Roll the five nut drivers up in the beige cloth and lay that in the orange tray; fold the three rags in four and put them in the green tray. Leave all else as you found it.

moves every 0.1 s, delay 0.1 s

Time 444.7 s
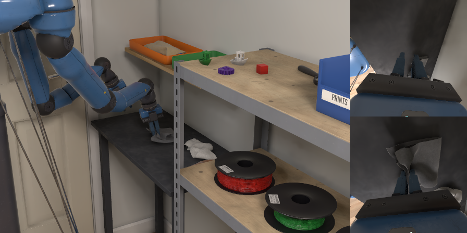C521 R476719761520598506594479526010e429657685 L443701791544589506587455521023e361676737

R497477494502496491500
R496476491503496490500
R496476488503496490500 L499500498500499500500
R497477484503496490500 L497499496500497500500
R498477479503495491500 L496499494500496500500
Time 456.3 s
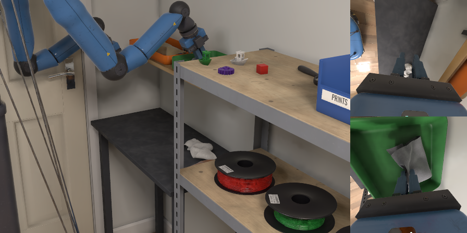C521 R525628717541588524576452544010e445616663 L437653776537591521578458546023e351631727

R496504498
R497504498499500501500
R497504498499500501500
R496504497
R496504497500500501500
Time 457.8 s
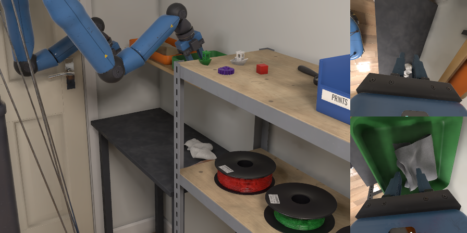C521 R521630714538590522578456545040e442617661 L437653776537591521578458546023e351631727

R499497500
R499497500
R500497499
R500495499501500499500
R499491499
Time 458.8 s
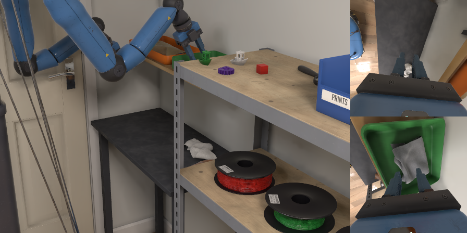C521 R520617714543587525575450543040e445615663 L437654776537591521578458546023e351631727

R502465502504500493500
R501473501503500494500
R501483500502500497500
R501491500
hold
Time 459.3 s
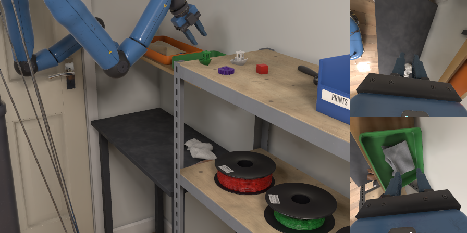C521 R521603714551581530570441540040e447613665 L437653776537591521578458546023e351631727

hold
hold
hold
R496500499500499499496
R492499497500499498500
R487498494500499498500
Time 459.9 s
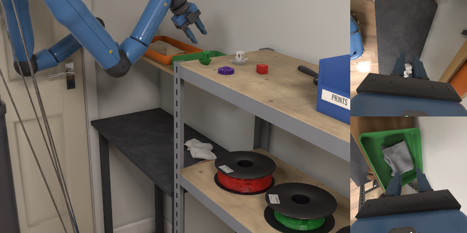C521 R520602714551581530569441541040e446614664 L437654776537591521578458546023e351631727

R481498491500499498500
R474498488500498497500
R470497486500498496500
R468497486500497496500
R469499487499496496500
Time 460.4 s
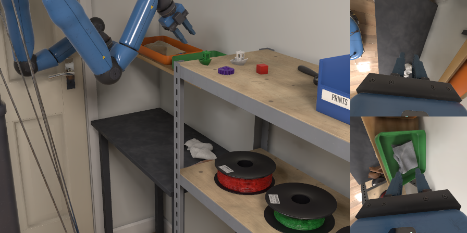C521 R507601708555577532564436543036e436621659 L437654776537591521578458546023e351631727

R472503489497494496500
R476506491495493496500
R480510494493491497500
R484513498492489497500
R487516499491489497500
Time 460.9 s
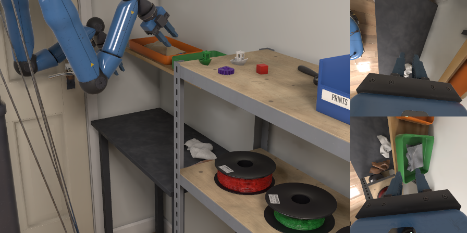C521 R493604703556576533552436557036e426626653 L437653776537591521578458546023e351631727

R488517499490488497500
R488517500490487498500
R488517500490487498500
R489516500490488497500
R489516500490488497500
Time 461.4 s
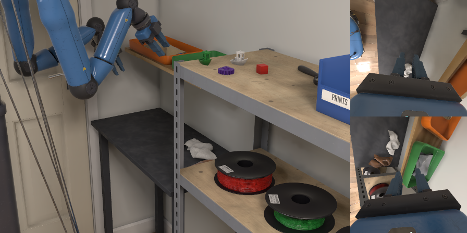C521 R486614703552579531533447578036e418628648 L437653776537591521578458546023e351631727

R491517501491487498500
R493517502492486499500
R495517502492486499500
R497517502492486499500
R498516503492486500500
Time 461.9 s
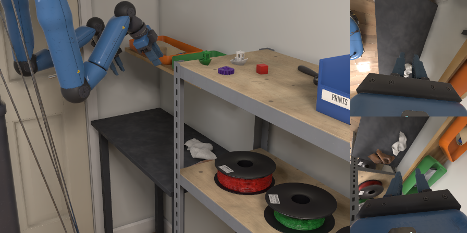C521 R482623704547583531509461592036e414630644 L437653776537591521578458546023e351631727

R497516504492486500500
R498516504493486500500
R498517503493485500500
R498517503492485500500
R498516503492486499500
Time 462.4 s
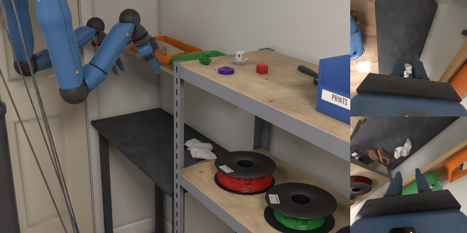C521 R481633706539587530482475595036e414630643 L437654776537591521578458546023e351631727

R498516503493486499500
R498516503493486500500
R498516503492486500500
R498516503492486500500
R498516502492486500500
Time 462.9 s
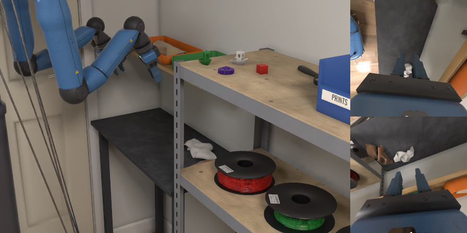C521 R480642708531591526456489589036e414630644 L437653776537591521578458546023e351631727

R498516502493486499500
R498517503493485499500
R498517503492485500500
R498516502492486500500
R498516502493486500500
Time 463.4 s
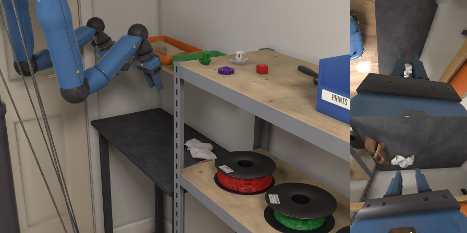C521 R479652709525595520433502574036e415629645 L437653776537591521578458546023e351631727

R499515503493486500500
R499514502493487499500
R499512501494489499500
R498510501495491500500
R499506501497494500500
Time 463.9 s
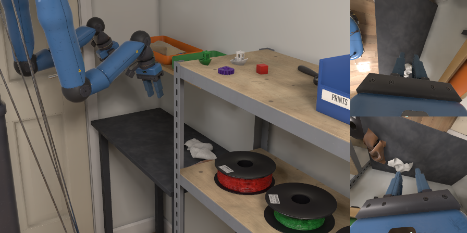C521 R479660710522597514417511555036e416629646 L437654776537591521578458546023e351631727

R499504501498497500500
hold
R500500500
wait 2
R500501500 L500501500
R500505500e500505499 L500505500e501505500
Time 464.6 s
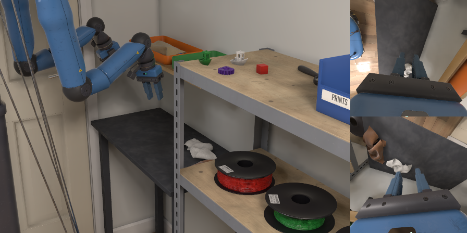C521 R478661711521597512415512551036e416629647 L437654776537591521578458546023e351631727

R500511499e500512499 L499511500e501512500
R500516499e500518500 L499516500e501518500
R500520500e500520500 L500520500e500520500
R500525501e499521499 L500524500e499520500
R500526500e499521498 L500526500e499520499
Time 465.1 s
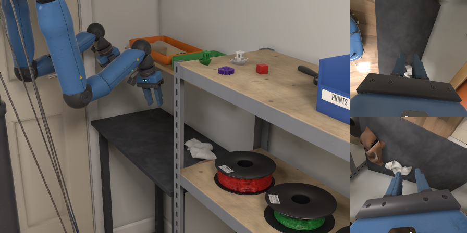C521 R478670711521597512415512551036e416638647 L437662776537591521578458546023e351640727

R500522500e499521499 L500523500e500520500
R500519500e500520500 L500519500e500520500
R500519500e500520500 L500519500e500520500
R500518500e500520500 L500518500e501520500
R500519500e500520500 L499519500e501520500
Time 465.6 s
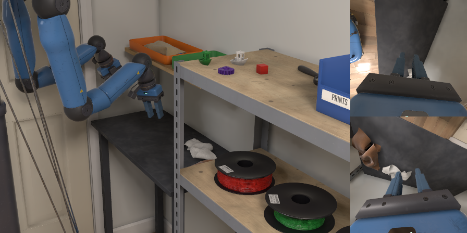C521 R478682711521597512415512551036e415650646 L437675776537591521578458546023e351651727

R500520500e499520499 L500520500e500520500
R499520499e499520499 L500520499e500520500
R499520500e500520499 L500520499e500520500
R500519500e500520500 L499519500e500520500
R500518500e500520500 L500518500e501520501
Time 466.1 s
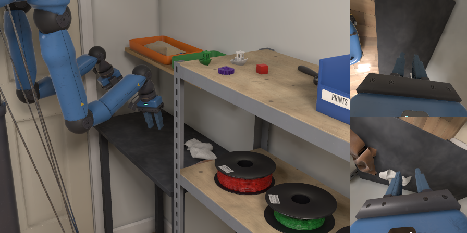C521 R478694711521597512415512551036e415661646 L437686776537591521578458546023e351663727

R500519500e500520500 L500520500e501520500
R500520500e500520500 L500520500e500520500
R500520500e500520500 L500519500e501520500
R500517500e500520500 L500517500e501520501
R500513500e501520501 L500513500e502520501
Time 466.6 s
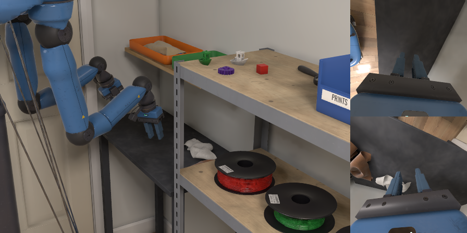C521 R478705711521597512415512551036e415672646 L437697776537591521578458546023e351674727

R500508500e501513501 L500508500e502513501
hold
hold
hold
hold
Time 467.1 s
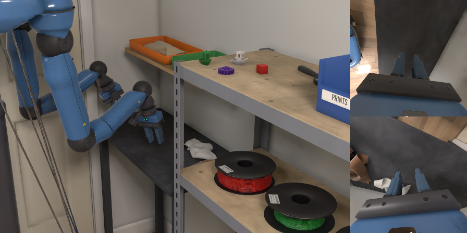C521 R478707711521597512415512551036e416675647 L437700776537591521578458546023e351677727

hold
R501502502499498500500
R503503504498496501500
R505504507497495502500
R507506511496493502500
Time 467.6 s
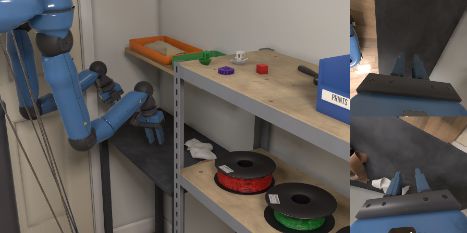C521 R480709713519598510412512546036e418675649 L437700776537591521578458546023e351677727

R509508514494490503500
R511509516493488503500
R513509517494488503500
R514509519494489503500
R516508521495491503500
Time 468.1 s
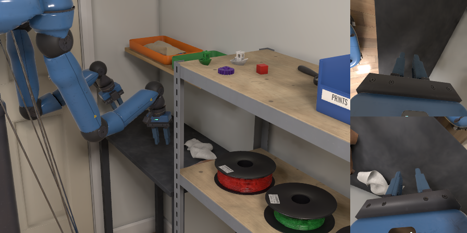C521 R486714722512599502404511525036e428669661 L437700776537591521578458546023e351677727

R517506522497492503500
R519505523499493503500
R521504525500495503500
R519503522500496503500
R515502518500497502500
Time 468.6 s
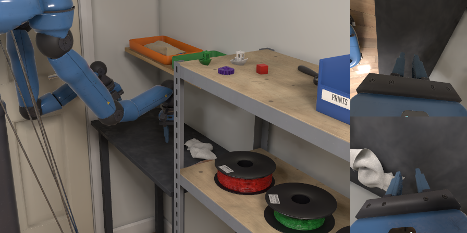C521 R497717735505600499401505513036e441658675 L437700776537591521578458546023e351677727

R510501513500498501500
R506500508
R503500503
R501500501501500500500
hold
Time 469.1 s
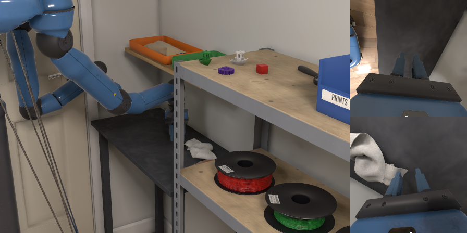C521 R500718738504600500401504511036e445653679 L437700776537591521578458546023e351677727

hold
R500502500
R501504500
R503506501
R504508501
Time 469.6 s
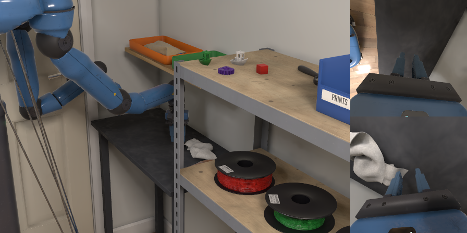C521 R501719739504600500401504511036e445652680 L437700776537591521578458546023e351677727

R504507501
R503505501
hold
R500500500
hold
hold
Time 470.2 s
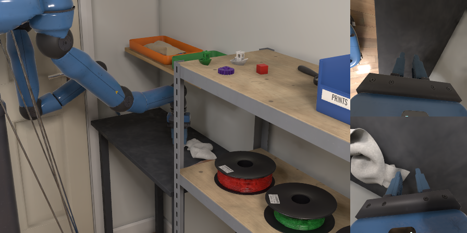C521 R502722739504600500401504511036e447651681 L437700776537591521578458546023e351677727

R500501500
R500504500
R500505500
R499505500
R499505500
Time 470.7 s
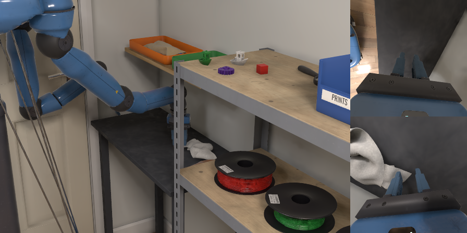C521 R502724739504600500401504511036e447651681 L437700776537591521578458546023e351677727

R500505500
R500506499
L500500500
hold
hold
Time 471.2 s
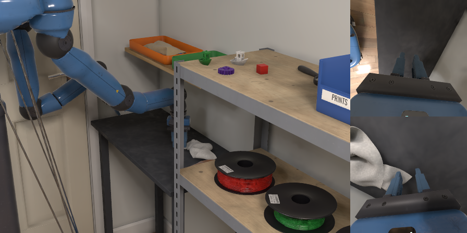C521 R502725739504600500401504511036e447650681 L437700776537591521578458546023e351677727

hold
hold
R500501500
R500502500
hold
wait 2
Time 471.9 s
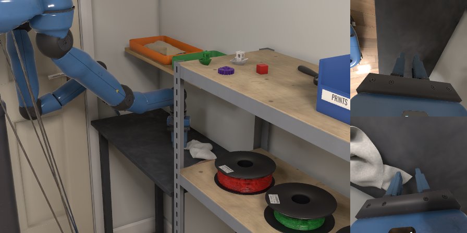C521 R502726739504600500401504511036e447650681 L437700776537591521578458546023e351677727

R500502499
hold
hold
R500502500500500501497
R500502499499500501500
R501502499
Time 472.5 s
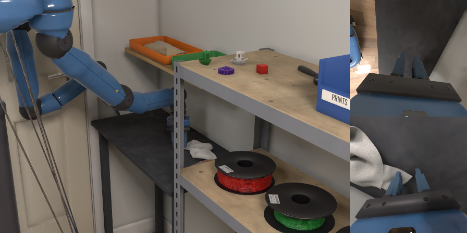C521 R502726739504600500401504511036e448649682 L437700776537591521578458546023e351677727

hold
R501501499500500500497
R501501499
R501501499500500500497
R502501499
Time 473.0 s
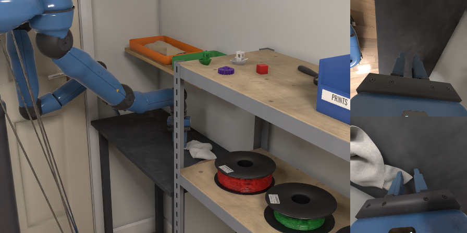C521 R503726739504600500401504511027e448649682 L437700776537591521578458546023e351677727

R502501499499500500497
hold
R501501499500500500497
R502501499
R502501499500500500497
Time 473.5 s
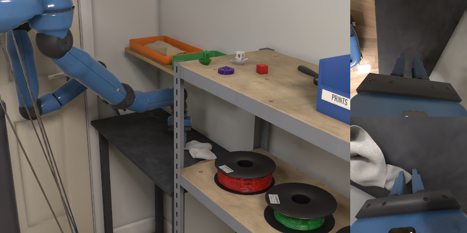C521 R503726739505600499401505511020e448649682 L437700776537591521578458546023e351677727

hold
R501502500500500500497
R502502499499500499500
R502501499499500499497
hold
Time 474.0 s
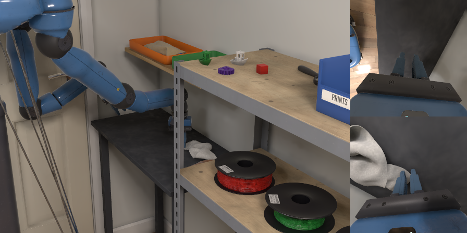C521 R504726739506600499401506511011e449648682 L437700776537591521578458546023e351677727

R502502500500500499497
hold
R501502499500500499497
R502502499
R502502499500500499500
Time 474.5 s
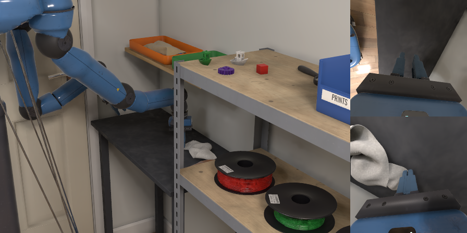C521 R505726739508600499401508511002e448649682 L437700776537591521578458546023e351677727

hold
R502502499500500499500
hold
R502502500499500499500
hold
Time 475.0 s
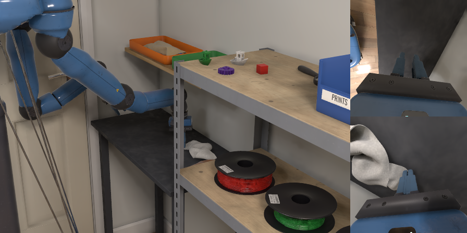C521 R505726739509600499401509511002e448649682 L437700776537591521578458546023e351677727

R502502499
hold
hold
hold
R500499499500500500497 L500500499500499500503
R500497498 L500500498499499499500
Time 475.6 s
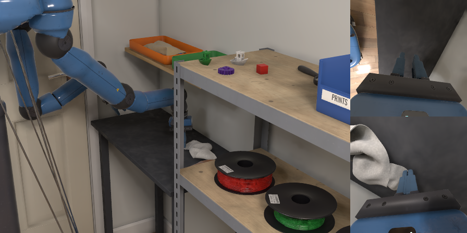C521 R506726739509600498401510511002e448649682 L437700776537591522578458546023e351677727

R499492498500501501500 L500500497499498498500
R497488497501501502500 L500500496498497497500
R495485495 L500500494497497495500
R493484493501498500500 L500499493497496494500
R491484492502496498500 L501500492496496493500
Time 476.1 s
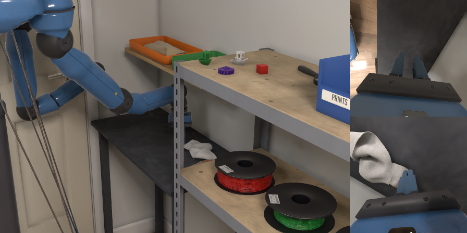C521 R504719736508600500401508510001e445654678 L437700774542589520572454552026e348677725

R489486490504495496500 L501501490495496491500
R487488487504494494500 L501501489494496490500
R486488485504493492500 L501501487494496490500
R486488485505492491500 L501501487494496490500
R486487485505491490500 L502501486493497490500
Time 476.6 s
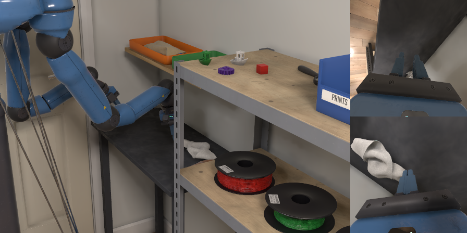C521 R497712729520597510402520500001e432667665 L438701767556582514558449563026e339676720

R486484485504492489500 L502502485492497490500
R486481486504492489500 L502502484491498490500
R487477486503492488500 L503503483489500491500
R488474486503492486500 L503503482488500491500
R489473487503492486500 L503503481488500491500
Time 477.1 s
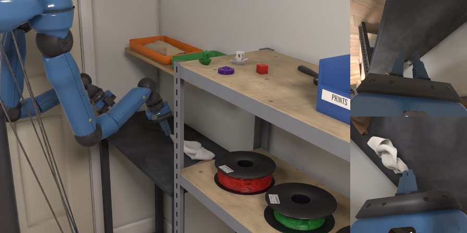C521 R489700721539589521410542487001e418674651 L439702758570572501547453574026e332675715

R489472487503493486500 L503503480487501492500
R489471487503493486500 L503504480487501492500
R489472488503493486500 L503503481487501492500
R490472489502493487500 L503503481486502493500
R492472491502494488500 L504504481486503495500
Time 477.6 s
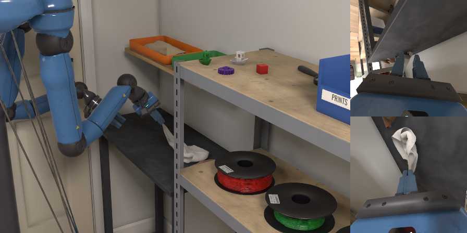C521 R483684714557575533427565478001e407677638 L441704747579559483543467584026e329673712

R494472493501495489500 L504505482485503496500
R495472495501496489500 L503504482485503496500
R496473495500496490500 L503504482485503497500
R496473495500496490500 L503504483485504497500
R496476496500496491500 L503504485486504497500
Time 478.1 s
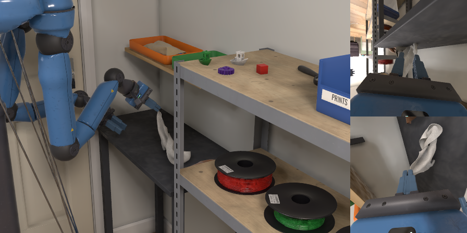C521 R480669711568562539444578474001e404677633 L443707737581545463546489588026e330674713

R497480497500497493500 L502503487488503498500
R498485498501498495500 L502502491492502499500
R499491499501499497500 L501501494495501499500
R499496499500500498500
hold
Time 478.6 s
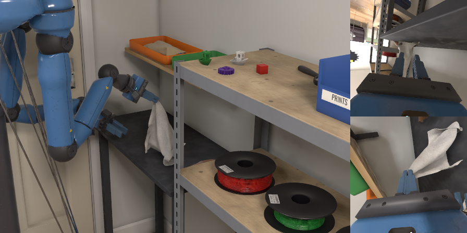C521 R479662710572556542451583472001e403677631 L444708733581538455549500587026e332674714

hold
hold
hold
R500499500 L500499500
R500494500e500495501 L500494500e501495500
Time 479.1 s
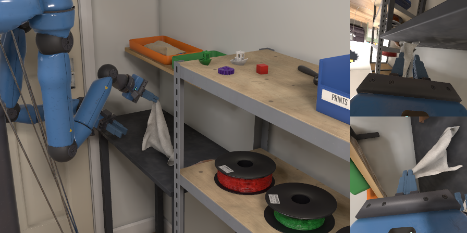C521 R479662710572556541452583472001e403677631 L444708733581538455549500587026e332674714

R500486500e500486500 L500486500e501486500
R500479500e500480501 L500479500e500480500
R500474500e502479503 L500475500e500479500
R500475500e502480503 L500475499e500480500
R500478500e501480501 L500479500e500480500
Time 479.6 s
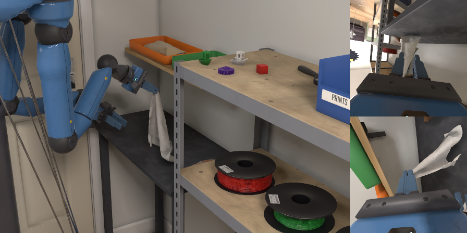C521 R479650710572556541452583472001e403667633 L444696733581538455549500587026e331665714

R500481500e500480499 L500481500e501480500
R500481500e499480499 L500481500e501480500
R500485500e498480496 L500485500e501480500
R500492500e497486496 L500492500e501487501
hold
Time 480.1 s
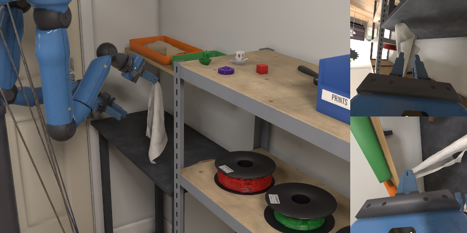C521 R479642710572556541451583472001e403657632 L444688733581538455549500587026e332654714

hold
hold
hold
hold
hold
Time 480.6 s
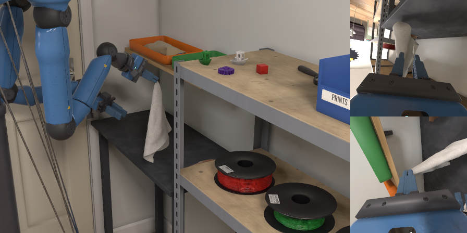C521 R479642710572556541452583472001e403657632 L444688733581538455549500587026e332654714

hold
hold
hold
hold
hold
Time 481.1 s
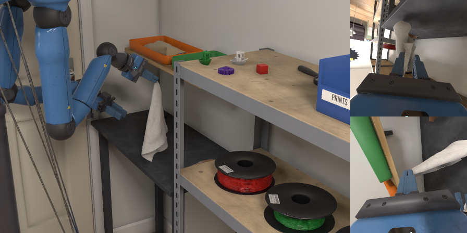C521 R479642710572556541452583472001e403657632 L444688733581538455549500587026e332654714

hold
hold
hold
hold
hold
